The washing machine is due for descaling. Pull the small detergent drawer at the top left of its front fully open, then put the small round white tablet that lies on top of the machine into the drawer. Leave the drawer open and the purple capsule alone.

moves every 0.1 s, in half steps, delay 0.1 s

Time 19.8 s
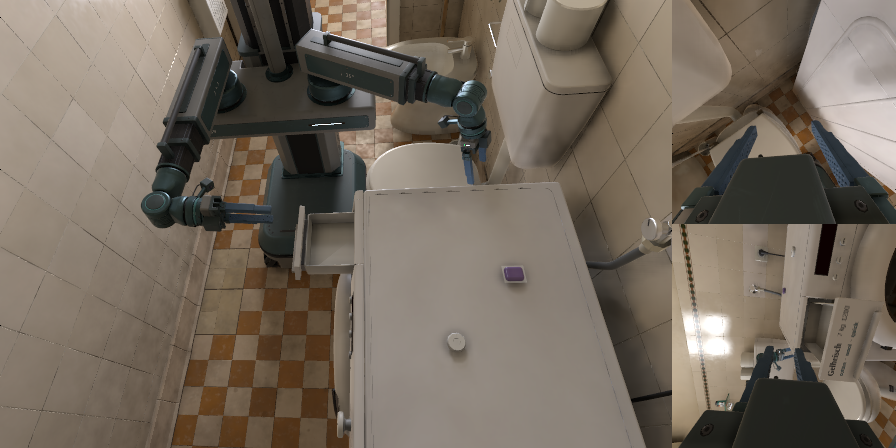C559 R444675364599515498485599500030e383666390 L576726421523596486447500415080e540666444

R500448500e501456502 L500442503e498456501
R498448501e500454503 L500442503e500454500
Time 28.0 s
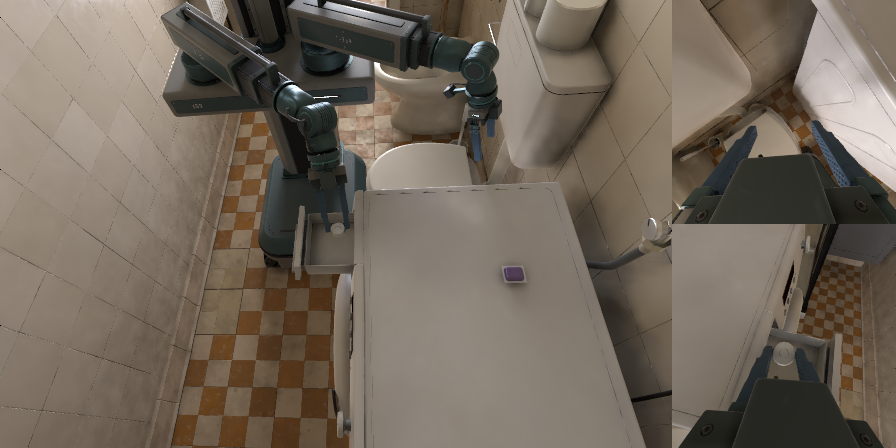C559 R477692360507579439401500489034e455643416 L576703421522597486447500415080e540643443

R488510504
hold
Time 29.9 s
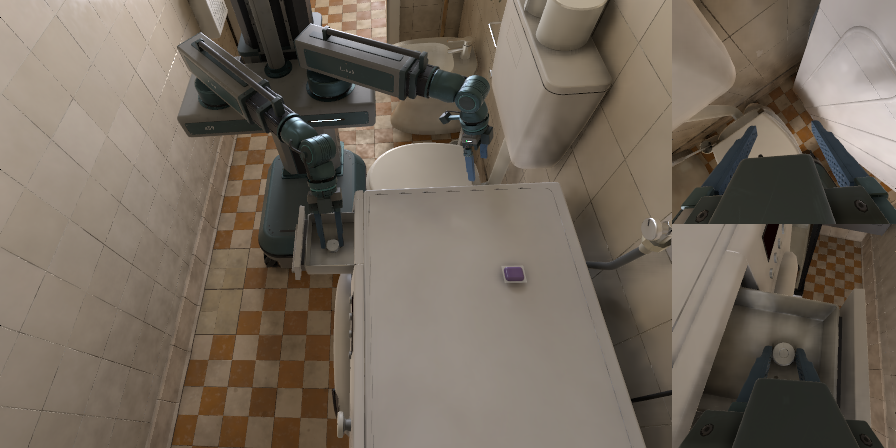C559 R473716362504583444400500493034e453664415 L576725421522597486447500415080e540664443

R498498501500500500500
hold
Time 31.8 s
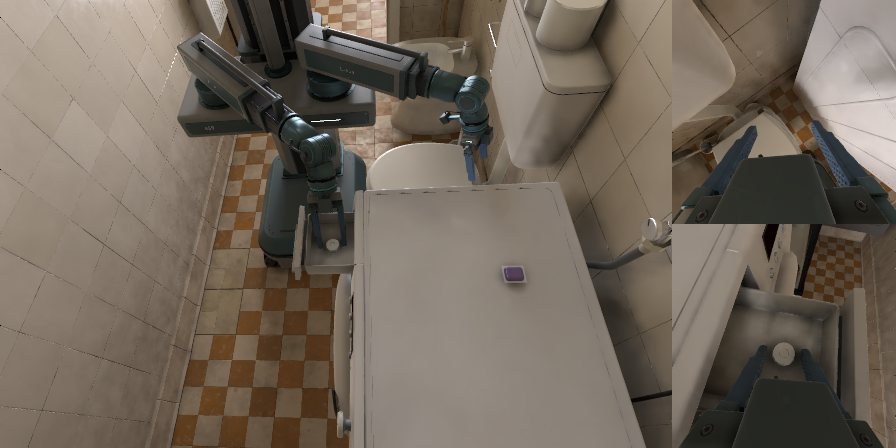C559 R473716362504583444400500493050e454664415 L576725421522597486447500415080e540664443

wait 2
R498496501 L498496501
R498490501e500492500 L498490501e500492500
R498476501e500480500 L498476501e500480500
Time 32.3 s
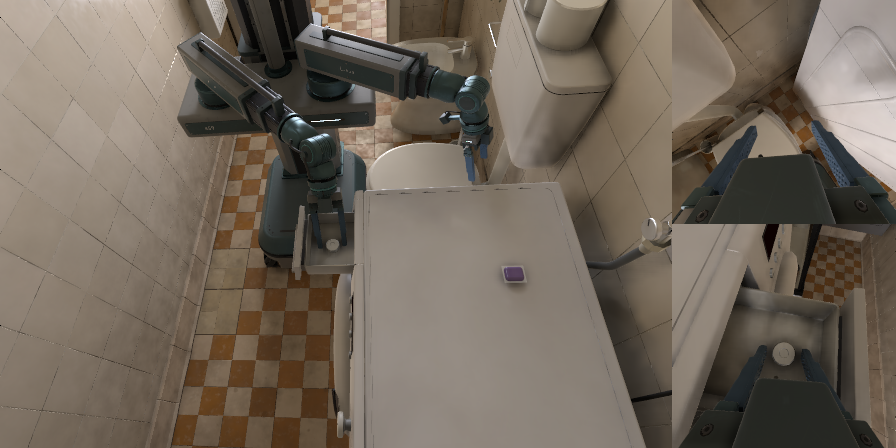C559 R473716362504583444400500493050e454664415 L576725421522597486447500415080e540664443

R498462501e500466500 L498462501e500466500
R498450501e500458503 L498450501e498458501
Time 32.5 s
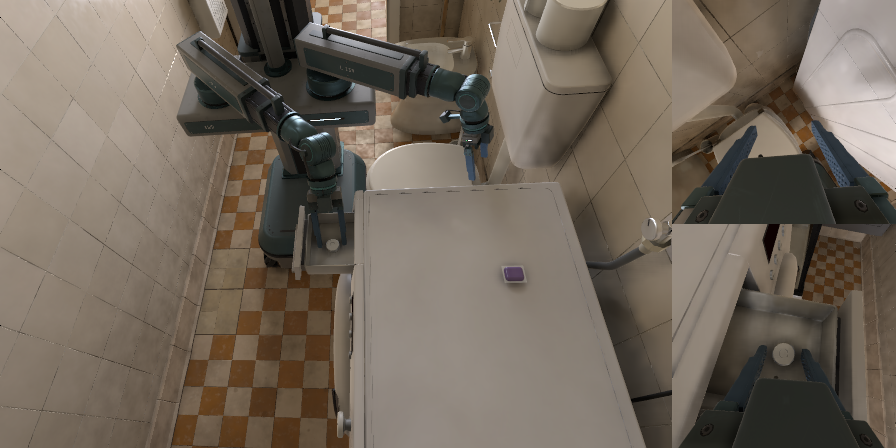C559 R473715362504583444400500493050e453663415 L576723421522597486447500415080e540663444

R498442501e499456506 L498442501e495456504
R498440501e499456506 L498438501e495456504
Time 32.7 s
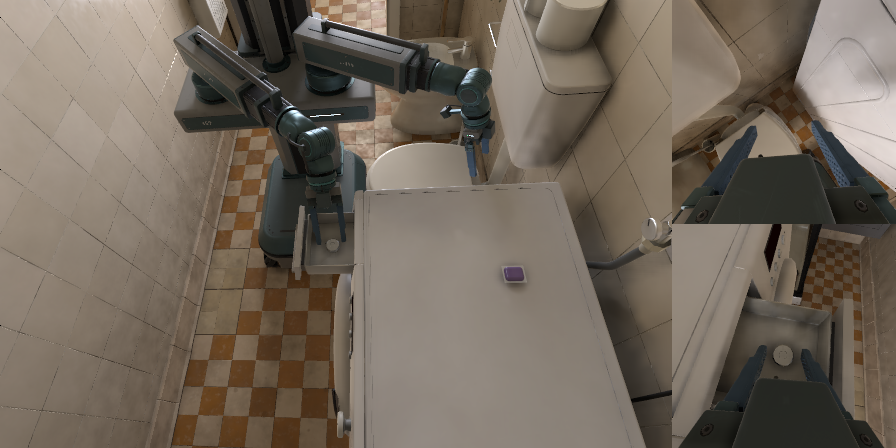C559 R473710362504582444400500493050e453658415 L576719421522597486447500415080e540658444

R500440500e499456506 L498438501e497456502
R500446500e500456500 L500442500e500456500
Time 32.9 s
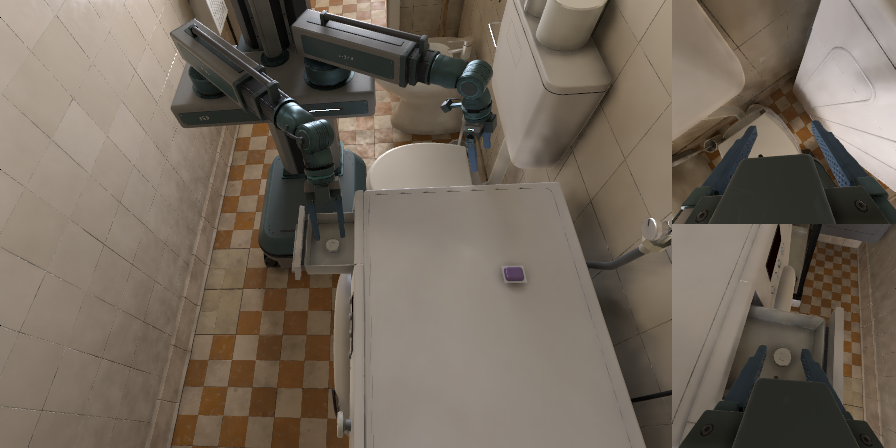C559 R473704362504582442400500493050e453653416 L576713421523596486447500415080e540653444

R498446501e500456500 L500442500e500456500
R497444500e498456501 L497440500e498456501
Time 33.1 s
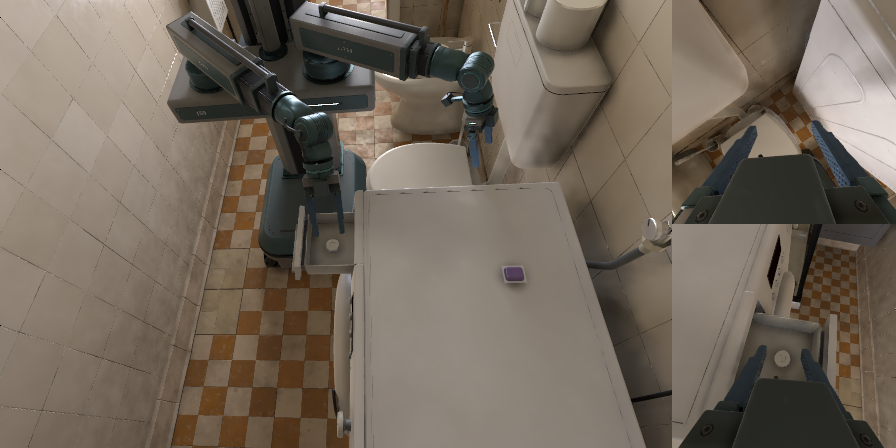C559 R473699362504582442400500493050e454648416 L576708421523596486447500415080e540648444

R497444500e498456501 L497440500e498456501
R498444501e498456501 L498440501e498456501
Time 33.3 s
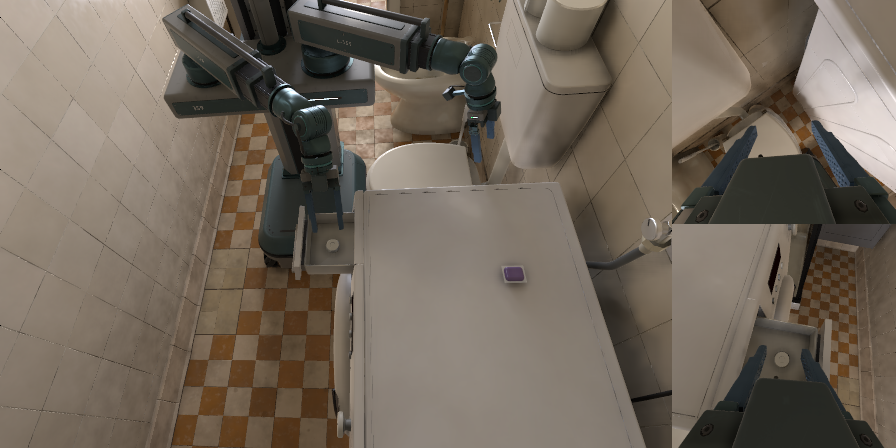C559 R473694362504582442400500493050e453643416 L576703421523596486447500415080e540643444

R498446501e498456501 L498442501e500456500
R498448501e500456500 L498444501e500456500
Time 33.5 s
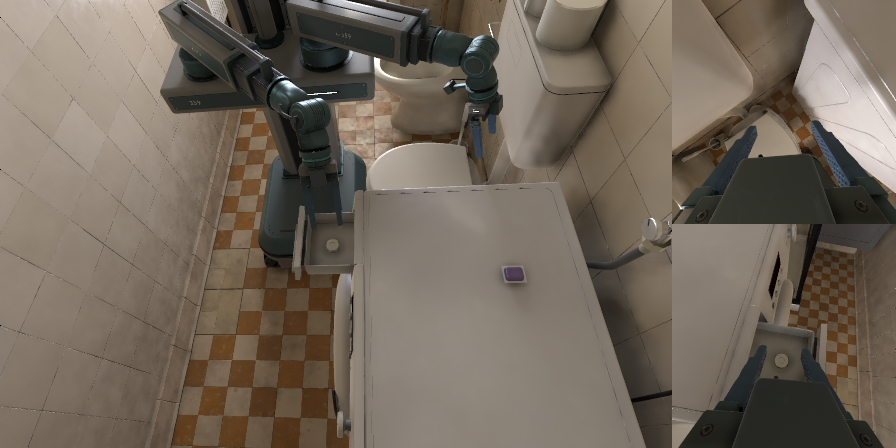C559 R473689362504582442400500493050e453638416 L576698421523596486447500415080e540638444

R498454501e499456496 L498450501e503456498
R498466501e501464494 L498462501e505464496
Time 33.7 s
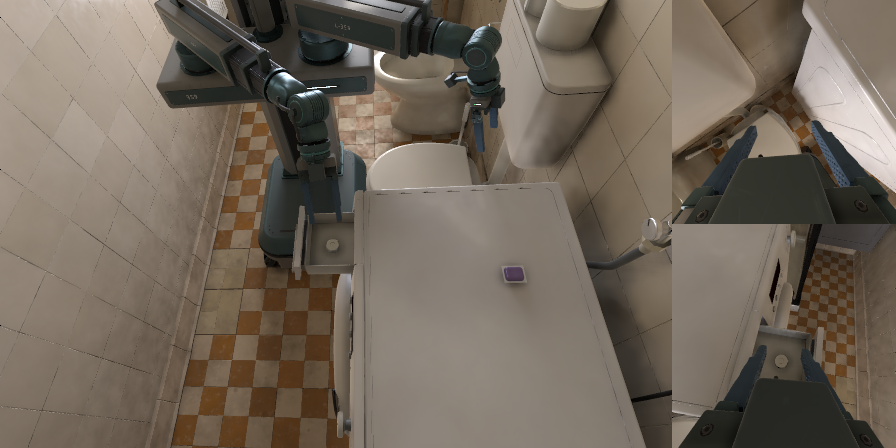C559 R473684362504582443400500493050e453633416 L576693421523596486447500415080e540633444

R498482501 L498480501
hold
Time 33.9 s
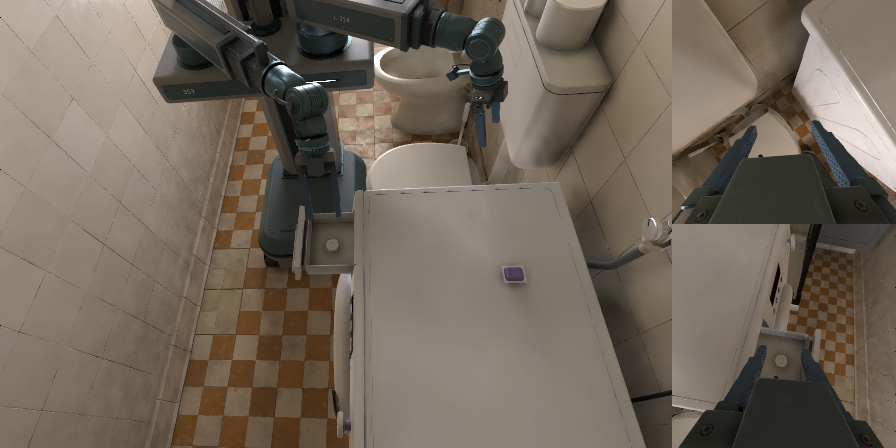C559 R473680362504583444400500493050e454629415 L576689421522597486447500415080e540629444

hold
hold
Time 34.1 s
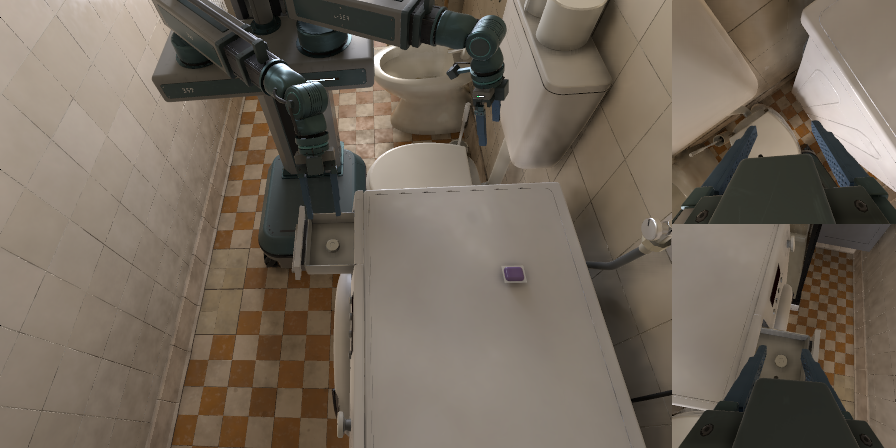C559 R473680362504583444400500493050e454628415 L576689421522597486447500415080e540628443

hold
hold
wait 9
